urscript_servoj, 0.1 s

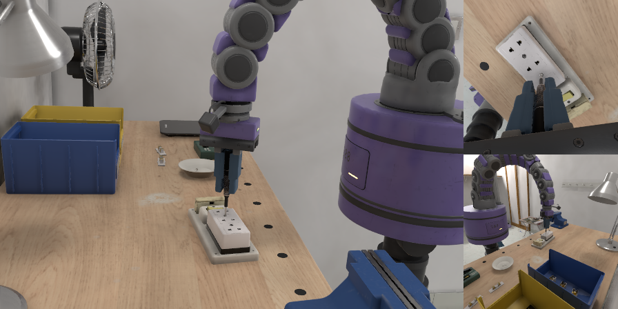R joints -3 13 -28 23 57 16 112, 481 218 115, 0 0 -100, 93 -36 0, 14. Torso joints 200. Base. Camera 617 1091 443, -15 -94 -29, -99 14 6
servoj([-0.0598, 0.2289, -0.4801, 0.4039, 0.9922, 0.2865, 1.9487])
rq_move(218)
set_torso([0.200])
set_base([0.000, 0.000, 0.0000])

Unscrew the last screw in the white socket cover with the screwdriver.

servoj([-0.1045, 0.2371, -0.4334, 0.4139, 0.9373, 0.2697, 1.4222])
rq_move(244)
set_base([0.000, 0.000, -0.0001])
